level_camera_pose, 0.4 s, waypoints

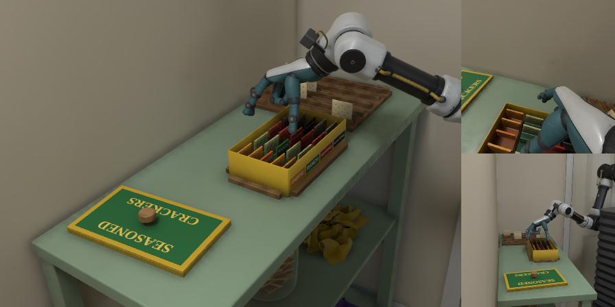R 55 485 967, -33 90 -28, -72 -5 69, 96, tips 15 -10 123, 23 103 125, 6 104 125, -10 40 66, -22 39 59. Base. Camera 589, -3 50 86, 100 5 0
R514621492467590472428495569096t500500500i500500500m500500500r500500500l500500500 B500500500

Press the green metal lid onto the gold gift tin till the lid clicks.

R504621490478594475408489537057t500525501i500478500m501478500l500501500
